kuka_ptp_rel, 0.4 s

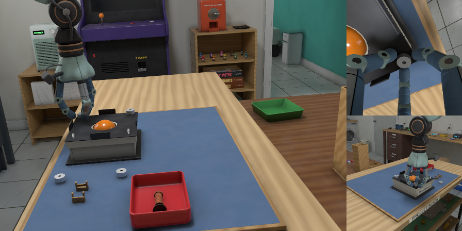R joints -13 16 118 -3 37 -104, 391 95 83, 1 0 -100, -49 87 0, 26, tips 0 -21 146, 19 11 147, -18 11 146. Torso joints 256. Base. Camera 583 -799 388, 4 94 -35, 100 -7 -6

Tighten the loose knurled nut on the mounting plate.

PTP_REL {A1 -0.05, A2 0.03, A3 -0.07, A4 -0.22, A5 0.15, A6 -29.30}
GRIP(26.0)
